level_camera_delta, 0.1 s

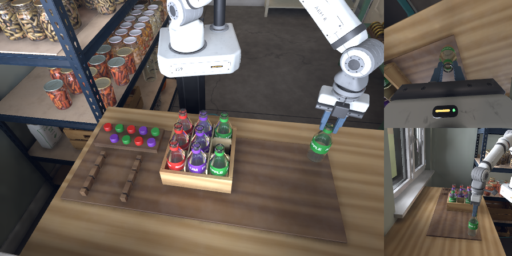R 365 549 502, 0 100 0, 90 0 -43, 24. Camera 702, -4 73 69, 100 5 0

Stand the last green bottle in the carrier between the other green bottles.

R497485500500500500476
